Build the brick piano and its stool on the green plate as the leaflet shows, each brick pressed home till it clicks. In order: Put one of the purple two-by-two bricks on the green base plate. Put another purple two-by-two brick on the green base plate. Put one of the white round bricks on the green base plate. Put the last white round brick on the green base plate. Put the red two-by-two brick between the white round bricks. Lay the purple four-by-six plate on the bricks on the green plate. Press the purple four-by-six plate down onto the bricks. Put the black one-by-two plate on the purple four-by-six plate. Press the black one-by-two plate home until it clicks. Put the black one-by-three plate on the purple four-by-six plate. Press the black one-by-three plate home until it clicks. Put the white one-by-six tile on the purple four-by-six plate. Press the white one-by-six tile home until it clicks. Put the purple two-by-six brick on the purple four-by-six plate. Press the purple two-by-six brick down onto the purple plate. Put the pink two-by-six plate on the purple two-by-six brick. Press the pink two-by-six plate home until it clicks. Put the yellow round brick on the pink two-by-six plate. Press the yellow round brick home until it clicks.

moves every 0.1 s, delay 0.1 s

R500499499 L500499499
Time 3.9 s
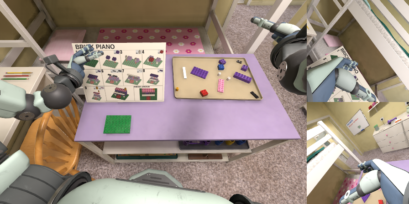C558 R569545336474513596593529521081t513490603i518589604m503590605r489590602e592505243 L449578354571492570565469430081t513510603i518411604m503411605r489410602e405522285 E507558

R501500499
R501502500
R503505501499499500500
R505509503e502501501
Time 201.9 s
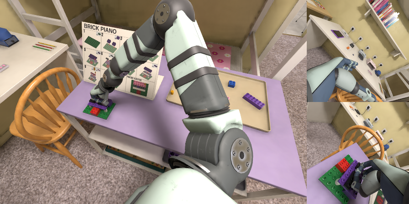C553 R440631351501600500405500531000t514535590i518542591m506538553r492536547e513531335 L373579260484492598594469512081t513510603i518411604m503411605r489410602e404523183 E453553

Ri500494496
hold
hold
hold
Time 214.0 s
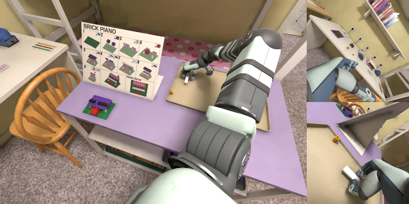C553 R547635400500600500406500534006t515525591i515549592m505538554r492536548e569548335 L373579260484492598594469512081t513510603i518411604m503411605r489410602e403523183 E453553

R484448519500505496500
R483448520501507496500
R483449520502508495500
R481448521503510495500
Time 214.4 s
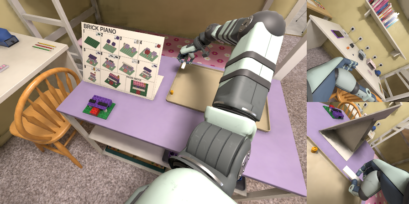C553 R539612409505600501409505541006t515525591i515549592m505538554r492536548e561535334 L373579260484492598594469512081t513510603i518411604m503411605r489410602e403523183 E453553

R478449520504512495500
R475451519504513496500
R472453518504514497500
R469455517505514497500
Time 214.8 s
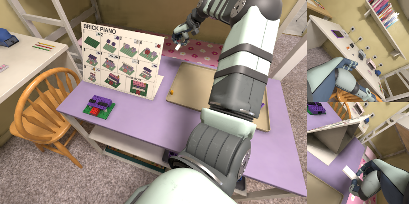C553 R530591418512599504418508557006t515525591i515549592m505538554r492536548e550527333 L373579260484492598594469512081t513510603i518411604m503411605r489410602e403523183 E453553

R464456514505515498500t500505498i501497499
R460458511505515499500
R458462507505515500500
R455465504506515501500
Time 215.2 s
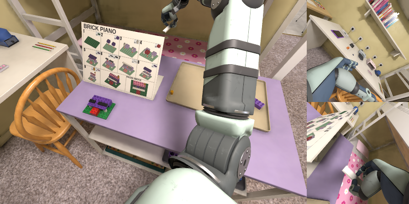C553 R514574424516598508432505573005t515526591i516550592m505538554r492536548e536521331 L373579260484492598594469513081t513510603i518411604m503411605r489410602e403523183 E453553

R452468501506515502500
R450472496505515503500
R448476492504514504500
R448480488504514504500
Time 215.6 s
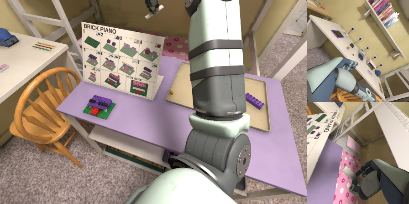C553 R496563424515598511448498585005t514526591i516550592m505538554r492536548e525519328 L373579260484492598594469513081t513510603i518411604m503411605r489410602e403523183 E453553

R447485485503514504500
R447490481503513505500
R448495477502513506500
R450499473501513506500
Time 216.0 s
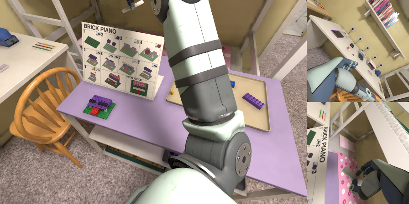C553 R473557419511599513466492594005t514526591i516550592m505538554r492536548e510518323 L373579260484492598594469513081t513510603i518411604m503411605r489410602e404523183 E453553

R453503470500512505500
R455507467500512505500
R458511465499512505500
R461515462498511505500
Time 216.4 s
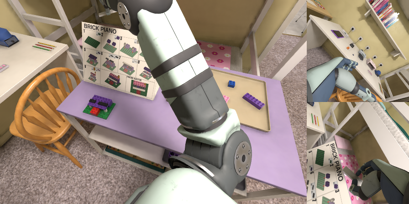C553 R450559405505599512487489598005t514526591i516550592m505538554r492536548e493520314 L373579260484492598594469512081t513510603i518411604m503411605r489410602e404523183 E453553

R464517460498511505500
R468519458498512505500
R471522456497512504500e477512483
R475524455496511503500
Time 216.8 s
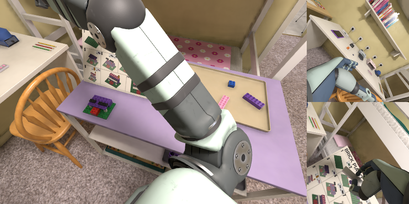C553 R435567388499600509504491600005t514526591i516550592m505538554r492536548e484523306 L373579260484492598594469512081t513510603i518411604m503411605r489410602e404523183 E453553

R479524454496511502500
R483525453496511501500
R486527452496511501500
R492531458496510500500
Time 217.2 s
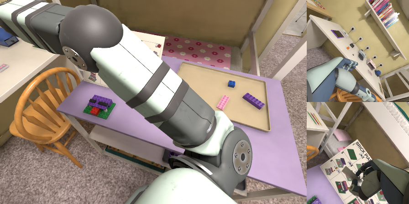C553 R426577368498600504520497598005t514526591i516550592m505538554r492536548e478525297 L373579260484492598594469512081t513510603i518411604m503411605r489410602e404523183 E453553

R501540469498509498500
R508548480499507497500
R512553487500503497500
R514555489500501498500
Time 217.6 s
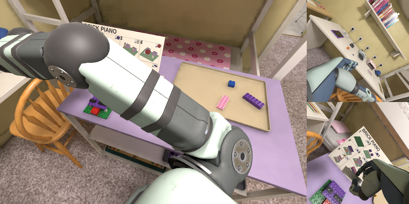C553 R426595356500600501532499595005t514526591i516550592m505538554r492536548e475529296 L373579260484492598594469512081t513510603i518411604m503411605r489410602e404523184 E453553

R513555488499500499500
R511552488
R508547490499500501500
R506539493499500501500
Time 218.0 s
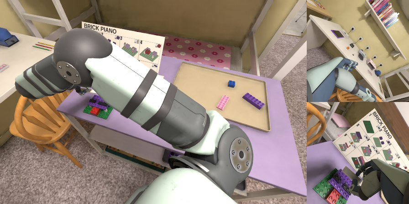C553 R431618351502600500532499595005t514526590i516550592m505538554r492536548e473534301 L373579260484492598594469512081t513510603i518411604m503411605r489410602e404523184 E453553

R504529496499499501500
R503519498
R502511499
R502506499
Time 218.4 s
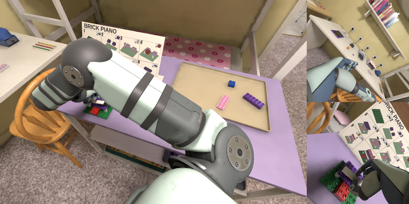C553 R432629349501600499531500595005t514526590i516550592m505538554r492536548e472538303 L373579260484492598594469512081t513510603i518411604m503411605r489410602e404523183 E453553

hold
hold
Rt502504498i500496498
hold
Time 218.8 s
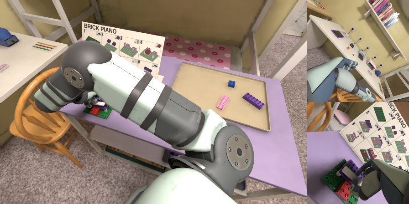C553 R432630349501600499531501595005t514526590i516550592m505538554r492536548e472539303 L373579260484492598594469512081t513510603i518411604m503411605r489410602e404523184 E453553

hold
hold
R503500502
hold
